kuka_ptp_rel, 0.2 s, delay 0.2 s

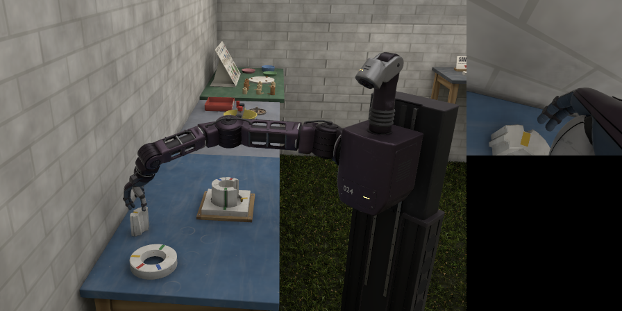R joints 95 56 -110 49 76 -70 73, 547 -530 90, -5 16 -99, 26 -95 -17, 44, tips 13 11 104, 20 67 105, 5 67 105, -8 34 55, -18 33 50. Torso joints 625. Base. Camera 1120 655 807, -59 -71 -39, -77 63 0

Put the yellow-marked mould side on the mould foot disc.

PTP_REL {A1 -0.92, A2 -0.06, A3 0.11, A4 -0.02, A5 -0.09, A6 0.72, A7 0.42}
